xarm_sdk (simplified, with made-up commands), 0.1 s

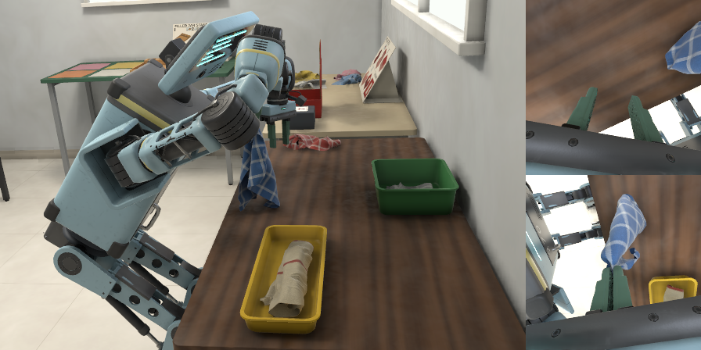R 377 -98 266, -22 1 -98, 98 0 -22, 3. L 418 130 131, 1 -7 -100, -66 -75 5, 45. Base. Camera 583 -1496 645, -13 93 -35, 99 11 -6
right.set_servo_cartesian([376.8, -98.3, 266.0, -167.5, -0.4, 90.1])
right.set_gripper_position(22)
left.set_servo_cartesian([417.6, 130.1, 131.4, 177.3, -2.8, -41.1])
left.set_gripper_position(344)
base.move(0.0, 0.0, 0.0)

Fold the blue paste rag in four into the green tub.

right.set_servo_cartesian([376.6, -98.2, 266.3, -167.5, -0.3, 89.9])
right.set_gripper_position(26)
left.set_servo_cartesian([417.4, 130.7, 131.6, 177.3, -2.8, -41.2])
base.move(0.1, 0.1, 0.0)
